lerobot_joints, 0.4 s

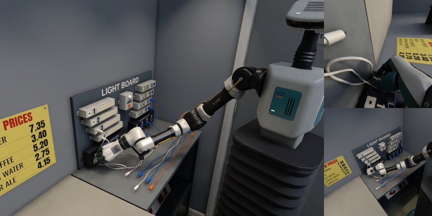R joints 5 37 67 7 -18 -25, 480 -617 45, 28 -71 -65, 94 33 6, 0, tips 23 36 124, 16 57 126, 7 44 68, -10 41 61, -22 40 55. Torso joints 457. Base. Camera 900 193 701, -66 -65 -38, -71 70 6
{"j1.pos": 4.6, "j2.pos": 37.3, "j3.pos": 66.9, "j4.pos": 7.2, "j5.pos": -18.2, "j6.pos": -25.1, "grip.pos": 0, "thumb_x.pos": 23.4, "thumb_y.pos": 36.4, "thumb_z.pos": 124.4, "index_x.pos": 16.4, "index_y.pos": 56.6, "index_z.pos": 125.7, "middle_x.pos": 6.5, "middle_y.pos": 43.8, "middle_z.pos": 68.3, "ring_x.pos": -10.3, "ring_y.pos": 40.8, "ring_z.pos": 61.1, "little_x.pos": -21.8, "little_y.pos": 40.2, "little_z.pos": 55.1, "t1.pos": 457.4, "forward.pos": 0.0, "left.pos": 0.0, "turn_left.pos": 0.0}

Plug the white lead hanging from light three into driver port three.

{"j1.pos": 2.8, "j2.pos": 37.2, "j3.pos": 68.9, "j4.pos": 2.9, "j5.pos": -18.5, "j6.pos": -20.9, "grip.pos": 14, "thumb_x.pos": 14.1, "thumb_y.pos": 26.0, "thumb_z.pos": 124.7, "index_x.pos": 14.7, "index_y.pos": 67.7, "index_z.pos": 125.5, "middle_x.pos": 6.5, "middle_y.pos": 42.6, "middle_z.pos": 73.4, "ring_x.pos": -10.2, "ring_y.pos": 40.9, "ring_z.pos": 64.7, "little_x.pos": -21.3, "little_y.pos": 38.6, "little_z.pos": 59.5, "t1.pos": 457.4, "forward.pos": 0.3, "left.pos": -0.7, "turn_left.pos": 0.0}
